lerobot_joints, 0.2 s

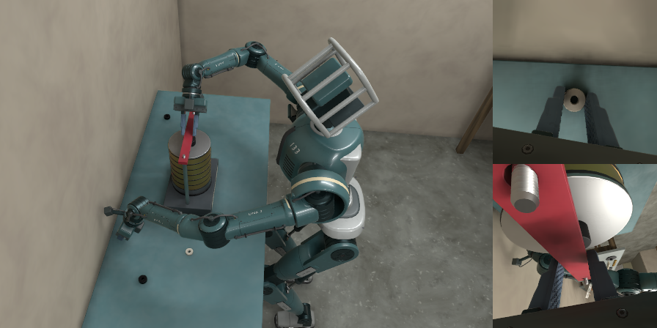R joints 100 47 -88 96 -52 66 -44, 478 -82 301, 0 70 -72, -100 0 1, 29. L joints 78 19 -99 47 79 -49 24, 692 172 17, 43 -8 -90, -18 -98 0, 25. Torso joints 325. Base. Camera 265 1007 1353, 0 -67 -74, -100 -6 5
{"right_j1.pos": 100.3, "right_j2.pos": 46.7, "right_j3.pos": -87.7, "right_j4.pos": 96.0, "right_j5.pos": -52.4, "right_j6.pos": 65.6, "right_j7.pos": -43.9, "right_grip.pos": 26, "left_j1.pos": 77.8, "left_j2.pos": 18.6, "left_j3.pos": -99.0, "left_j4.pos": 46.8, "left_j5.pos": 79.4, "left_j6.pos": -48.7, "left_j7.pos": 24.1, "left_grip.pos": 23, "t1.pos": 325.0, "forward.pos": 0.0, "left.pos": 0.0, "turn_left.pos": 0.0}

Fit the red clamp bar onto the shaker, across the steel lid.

{"right_j1.pos": 99.7, "right_j2.pos": 46.9, "right_j3.pos": -87.8, "right_j4.pos": 96.4, "right_j5.pos": -52.8, "right_j6.pos": 65.0, "right_j7.pos": -44.1, "right_grip.pos": 0, "left_j1.pos": 77.8, "left_j2.pos": 18.6, "left_j3.pos": -99.0, "left_j4.pos": 46.8, "left_j5.pos": 79.4, "left_j6.pos": -48.7, "left_j7.pos": 24.2, "left_grip.pos": 0, "t1.pos": 325.1, "forward.pos": 0.1, "left.pos": 0.1, "turn_left.pos": 0.0}
